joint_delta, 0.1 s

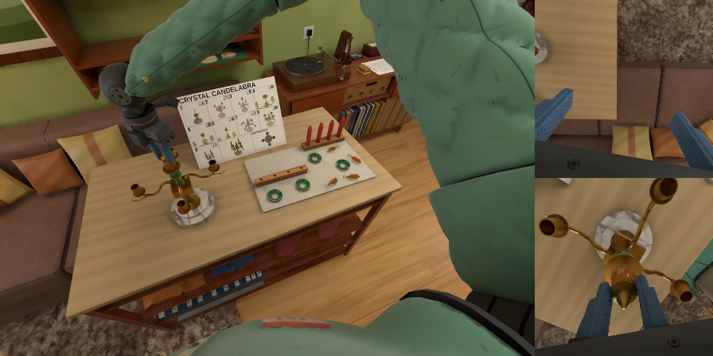R joints 114 3 -116 104 -71 64 126, 612 166 279, 0 0 -100, -57 -82 0, 28. L joints 21 110 -8 110 114 -95 16, 538 598 557, 0 0 -100, 0 100 0, 110. Torso joints 748. Base. Head -9 50. Camera 137 -63 707, 63 -8 -78, -16 -99 -3

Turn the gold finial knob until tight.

R500500501499500500496512 L506500494500500500499500 B500500500
